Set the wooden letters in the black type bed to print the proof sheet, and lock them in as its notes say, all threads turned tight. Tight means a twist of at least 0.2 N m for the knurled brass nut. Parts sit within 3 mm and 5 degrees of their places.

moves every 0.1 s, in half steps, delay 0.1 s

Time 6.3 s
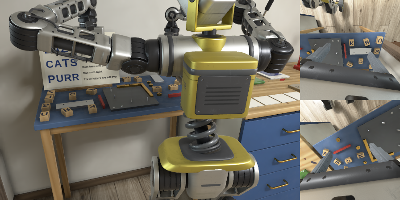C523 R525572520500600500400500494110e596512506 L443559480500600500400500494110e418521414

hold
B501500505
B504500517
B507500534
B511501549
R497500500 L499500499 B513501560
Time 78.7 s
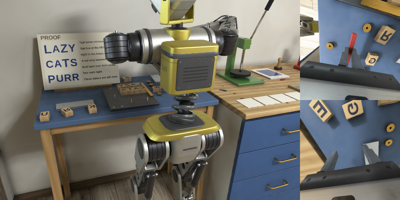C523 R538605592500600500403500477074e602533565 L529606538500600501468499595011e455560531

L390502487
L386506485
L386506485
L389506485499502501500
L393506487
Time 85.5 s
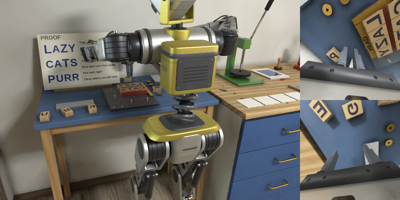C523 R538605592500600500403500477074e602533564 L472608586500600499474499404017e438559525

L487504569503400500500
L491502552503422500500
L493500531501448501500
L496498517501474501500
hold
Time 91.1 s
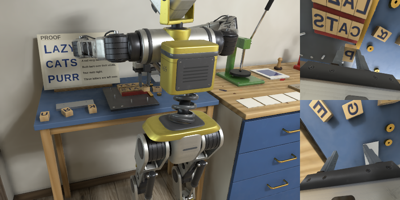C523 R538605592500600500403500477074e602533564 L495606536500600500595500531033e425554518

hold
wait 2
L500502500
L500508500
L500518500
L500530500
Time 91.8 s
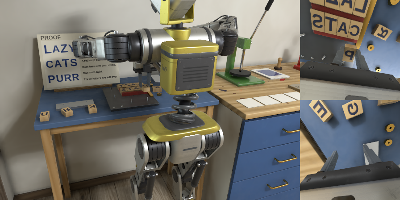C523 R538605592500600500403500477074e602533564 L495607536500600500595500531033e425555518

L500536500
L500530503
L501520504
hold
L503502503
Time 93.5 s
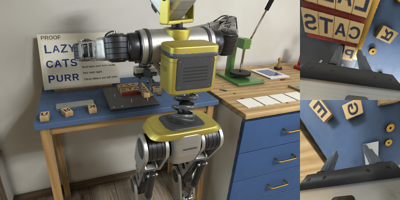C523 R538605592500600500403500477074e602533564 L495611536500600500595500531040e425556517

L442474490500474500500
L417490484500466500500
L402498473500462500500
L395502466500462500500
L394504458500462500500
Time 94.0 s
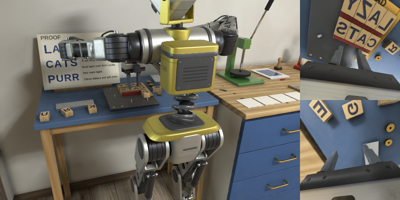C523 R538605592500600500403500477074e602533564 L475606532500600500583500556040e408553498

L396504454499462501500
L396502451499462501500
L397502450500462500500
L399504446500462500500
L401504445499462501500
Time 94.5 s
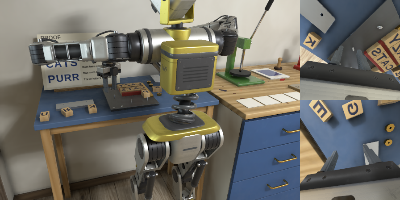C523 R538605592500600500403500477074e602533564 L448607519501600500558499581040e397548463

L402502443499462501500
L402502443500462500500
L404504439500462500500
L404504436499462501500
L405502435499462501500e535480414
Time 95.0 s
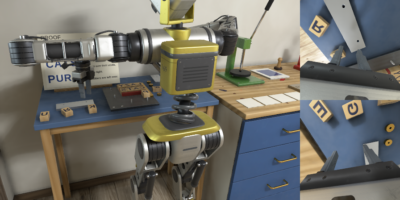C523 R538605592500600500403500477074e602533564 L421608503501600500526500597040e402539433

L407502434500462500500e539484427
L411504432500462500500e538482432
L414504427499462501500e538482441
L424502429499462501500
L435502435500464500500
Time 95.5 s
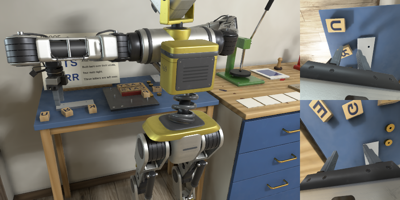C523 R538605592500600500403500477074e602532564 L397609485500600500490500600040e413535415

L454502450500472500500
L473502468500482503500
L488500484499490501500
L497500494
hold
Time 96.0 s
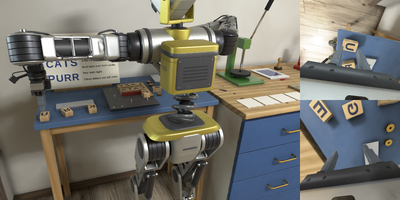C523 R538605592500600500403500477074e602532564 L389609475500600500471500596040e416533412

hold
L500504500500500500526
L501512501
L501524501
L500532500
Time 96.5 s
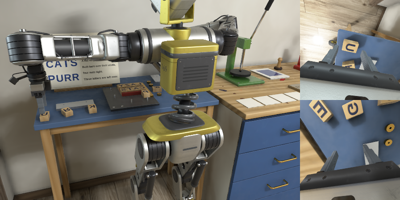C523 R538605592500600500403500477074e602532565 L389612475500600500471500596066e415533412

L499528501
L500520500
L500510500
hold
hold
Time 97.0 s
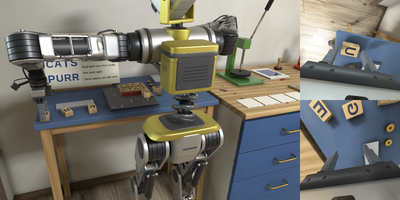C523 R538605592500600500403500477074e602532565 L389616475500600500471500596066e414533414

L500500500500502500477
hold
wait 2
L500498500
L500488500
L501474501500500500490
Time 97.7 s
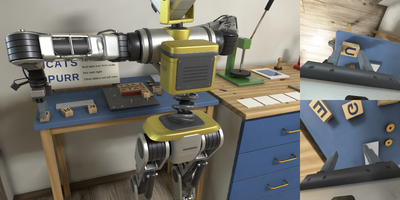C523 R538605592500600500403500477074e602532565 L389616475500600500472500596049e414533414

L505454506e509502489
L512442516e506506492
L527448535
L544466552500498500500
L564484564
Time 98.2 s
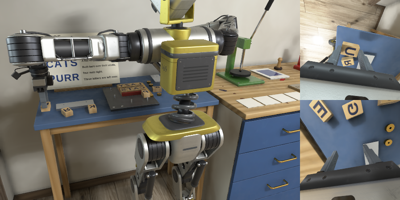C523 R538605592500600500403500477074e602532565 L393604480500600500472500596049e414534414

L576496569
L582500569
L585502566
L589502562
L591502561
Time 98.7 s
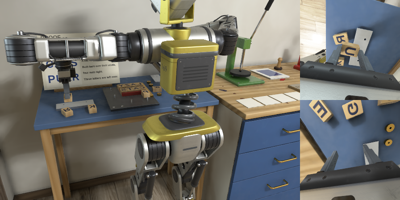C523 R538605592500600500403500477074e602532565 L414603498500600500471500596049e404538430

L591502558
L591504555
L592502554500498500500
L595502551e486528618
L597502550
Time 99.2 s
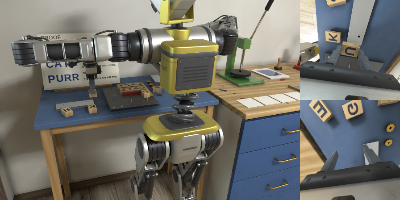C523 R538605592500600500403500477074e602532565 L439604513500600500471500596049e397546458

L596502548
L597502544500498497500
L600502541
L600502538
L600504533
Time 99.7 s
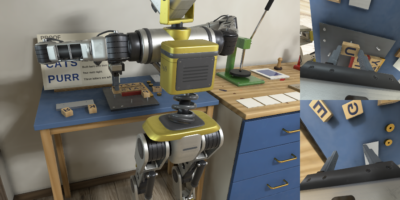C523 R538605592500600500403500477074e602532565 L465604525500600500470500595049e405553491

L597502526e562512600
L587502515e560506583
L563500507
L540500502
L517500501
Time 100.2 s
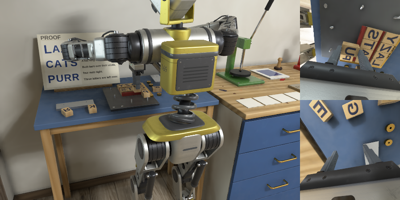C523 R538605592500600500403500477074e602533564 L487605530500600500470500595049e418555511

hold
L500500500
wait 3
L500502500
L500508500
L500518500
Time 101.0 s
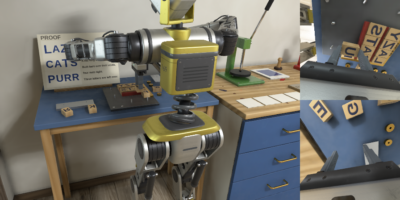C523 R538605592500600500403500477074e602533564 L488605530501600500470500595049e418556511

L500528500
L500536500
L500532500
L500520503
L501510504
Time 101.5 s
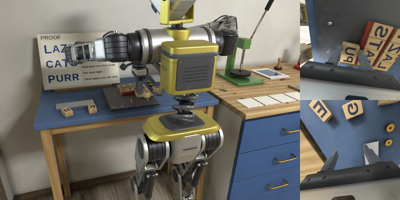C523 R538605592500600500403500477074e602533564 L488613530501600500470500595049e419560510

hold
L503500503
L501500501
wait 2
L501500501500498500510
L501500501500498500504
